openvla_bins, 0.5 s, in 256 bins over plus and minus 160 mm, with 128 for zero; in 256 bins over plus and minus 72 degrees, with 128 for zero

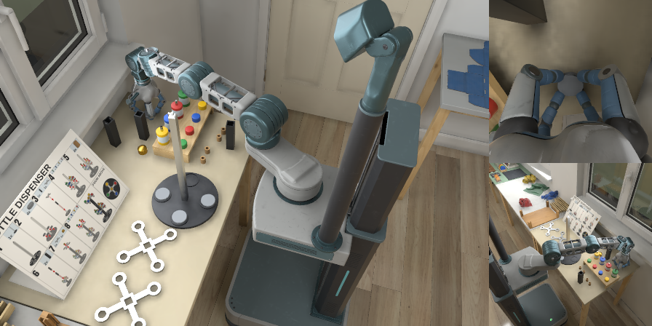R -383 -208 1762, -2 62 79, -34 -74 57, 41, tips 0 -30 157, 30 0 157, 0 30 157, -30 0 157. Base. Camera 1281, 2 -62 -78

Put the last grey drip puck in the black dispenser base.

137 100 78 127 137 139 41 128 127 128 129 128 129 128 130 129 127 128 128 128 128 128
